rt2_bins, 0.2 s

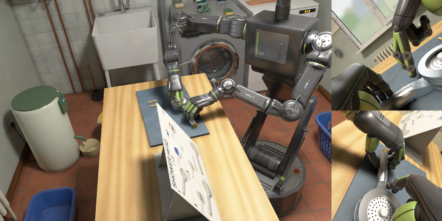R 454 -284 912, -1 0 -100, 69 72 -1, 96, tips 15 -12 123, 23 106 124, 6 106 125, -10 40 66, -21 39 59. L 507 -171 897, 43 -24 -87, -76 42 -49, 19, tips 15 -28 124, 20 -62 125, 4 -62 125, -12 -60 122, -27 -58 110. Base. Camera 1352 601 1766, -54 -60 -58, -69 72 -10

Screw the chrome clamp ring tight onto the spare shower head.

0 129 129 128 129 127 183 1 128 128 128 128 128 128 128 128 128 128 128 128 128 128 128 128 128 128 128 128 128 245 128 128 128 128 128 128 128 128 128 128 128 128 128 128 128 128 128 128
